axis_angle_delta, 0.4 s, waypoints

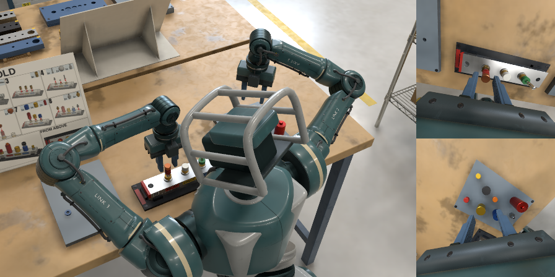R 341 -341 146, 0 0 -100, -83 -55 0, 48. L 313 17 104, 0 -1 -100, -19 -98 1, 32. Base. Camera -429 535 1138, 52 -47 -72, -64 -76 3

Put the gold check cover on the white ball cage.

right position: 0.0 0.2 -0.7; rotation: 0.00 0.00 1.00 1.9
left position: 0.1 0.3 1.3
base: 0.0 0.0 0.0
